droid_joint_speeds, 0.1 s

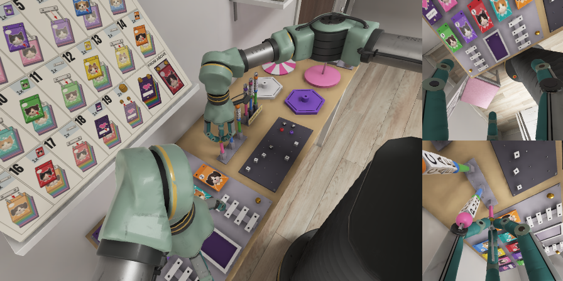R joints 87 13 -91 67 -119 99 82, 595 -34 128, 0 10 -99, -52 85 9, 9, tips 0 -13 147, 9 5 147, -12 7 147. L joints 109 55 -96 118 -114 114 -65, 420 270 257, 0 0 -100, 0 -100 0, 142, tips 0 82 147, 71 -41 147, -71 -41 147. Torso joints 343. Camera 282 303 699, 45 -42 -79, -79 -59 -14

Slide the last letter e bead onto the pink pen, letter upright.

[0.00, 0.00, 0.00, 0.00, 0.00, 0.00, 0.00, 1.00, 0.000, -0.030, 0.010, 0.000, 0.000, 0.000, -0.030, 0.030, 0.020, 0.00, 0.00, 0.00, 0.00, 0.00, 0.00, 0.00, 0.00, 0.000, 0.000, 0.000, 0.000, 0.000, 0.000, 0.000, 0.000, 0.000, 0.000]
